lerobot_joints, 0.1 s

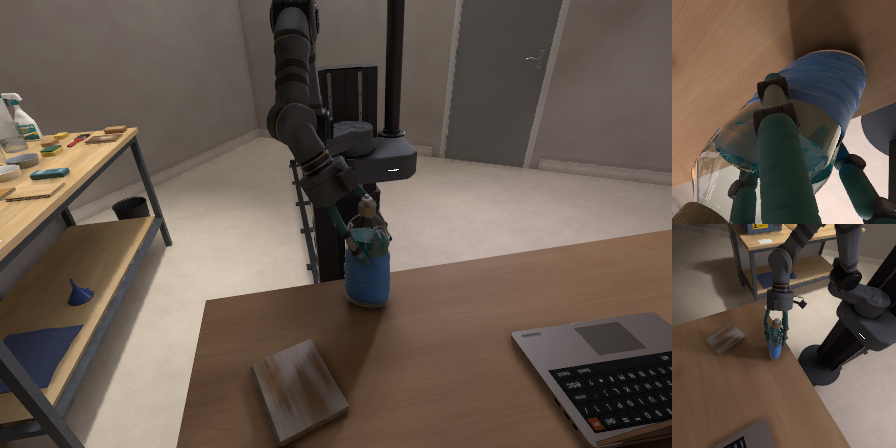R joints 54 -42 19 124 36 46 -67, 508 -59 139, 22 44 -87, 11 -90 -43, 74. Torso joints 804. Camera 1109 -215 572, -85 12 -51, 17 98 -5
{"j1.pos": 53.8, "j2.pos": -41.5, "j3.pos": 19.4, "j4.pos": 123.6, "j5.pos": 36.3, "j6.pos": 46.3, "j7.pos": -66.7, "grip.pos": 58, "t1.pos": 804.2}

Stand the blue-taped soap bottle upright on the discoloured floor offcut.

{"j1.pos": 53.8, "j2.pos": -41.5, "j3.pos": 19.5, "j4.pos": 123.5, "j5.pos": 36.2, "j6.pos": 46.5, "j7.pos": -66.7, "grip.pos": 51, "t1.pos": 804.2}
